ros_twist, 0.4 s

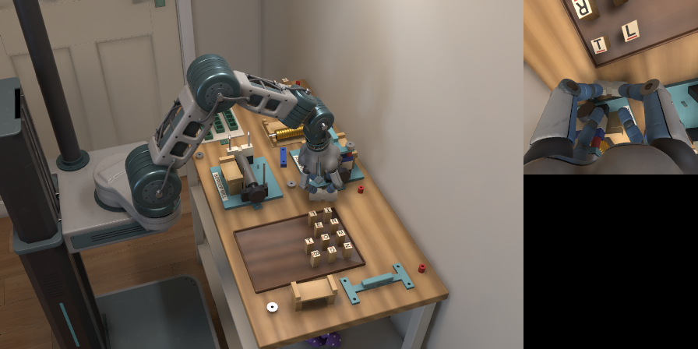R 576 -101 69, 18 11 -98, -40 92 3, 44, tips 0 -31 158, 31 0 158, 0 31 158, -31 0 157. Base. Camera 73 -1135 1141, 23 70 -68, 95 -31 0

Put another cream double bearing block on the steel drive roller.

twist: {linear: {x: 0.002, y: 0.002, z: -0.074}, angular: {x: 0.00, y: 0.00, z: 0.00}}
gripper: {position: 0.033}
thumb: {thumb_x: 0.000, thumb_y: 0.011, thumb_z: 0.000}
index: {index_x: -0.013, index_y: 0.000, index_z: 0.000}
middle: {middle_x: 0.000, middle_y: -0.016, middle_z: 0.000}
ring: {ring_x: 0.013, ring_y: 0.000, ring_z: 0.000}
cmd_vel: {linear: {x: 0.000, y: 0.000}, angular: {z: 0.000}}
